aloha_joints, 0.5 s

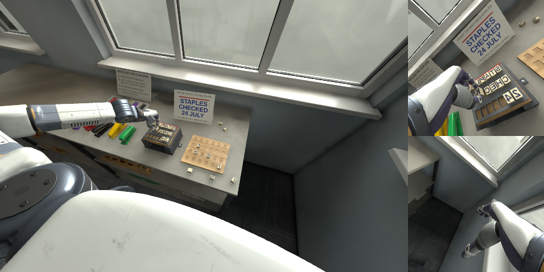R joints 16 141 -51 130 -39 8 158, 347 -471 304, 0 0 -100, 100 0 0, 96, tips 15 -12 123, 21 106 124, 4 106 125, -13 107 122, -28 104 102. L joints 76 90 -104 114 47 -36 51, 461 444 126, 0 0 -100, -100 -7 0, 8, tips 15 -31 125, 15 -63 126, 6 -44 67, -10 -41 59, -22 -41 54. Torso joints 752. Base. Head 22 53. Camera 119 28 675, 56 23 -80, 38 -93 0
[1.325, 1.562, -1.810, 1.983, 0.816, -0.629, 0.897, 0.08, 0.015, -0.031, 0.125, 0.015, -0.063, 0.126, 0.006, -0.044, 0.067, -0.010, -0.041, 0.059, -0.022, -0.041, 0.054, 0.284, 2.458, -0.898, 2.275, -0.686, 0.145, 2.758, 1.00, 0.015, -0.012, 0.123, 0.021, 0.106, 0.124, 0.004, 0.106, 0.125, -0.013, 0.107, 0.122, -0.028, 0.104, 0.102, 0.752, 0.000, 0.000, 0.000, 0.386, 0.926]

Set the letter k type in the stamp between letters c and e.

[1.301, 1.545, -1.822, 1.972, 0.757, -0.614, 0.964, 0.00, 0.015, -0.039, 0.123, 0.016, -0.055, 0.124, 0.006, -0.044, 0.067, -0.010, -0.041, 0.059, -0.022, -0.041, 0.054, 0.286, 2.458, -0.899, 2.275, -0.686, 0.145, 2.757, 1.00, 0.015, -0.012, 0.123, 0.021, 0.106, 0.124, 0.004, 0.106, 0.125, -0.013, 0.107, 0.122, -0.028, 0.104, 0.102, 0.752, 0.000, 0.000, 0.000, 0.386, 0.926]
